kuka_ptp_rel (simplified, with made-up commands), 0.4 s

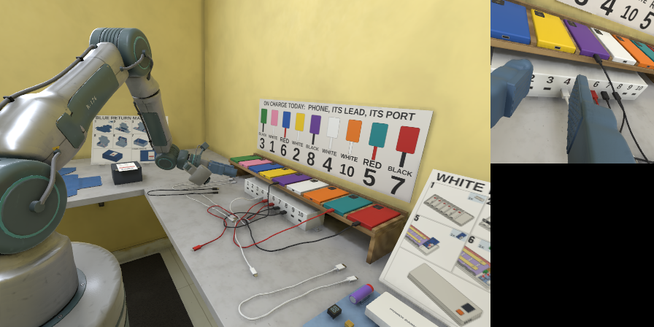R joints -71 49 103 -97 69 -35, 447 506 130, 96 -4 -26, -2 -100 10, 40. Torso joints 143. Base. Camera 303 -360 426, 21 94 -28, 98 -20 4

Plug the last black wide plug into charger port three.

PTP_REL {A1 -6.90, A2 8.19, A3 -17.74, A4 15.28, A5 6.48, A6 -10.08}
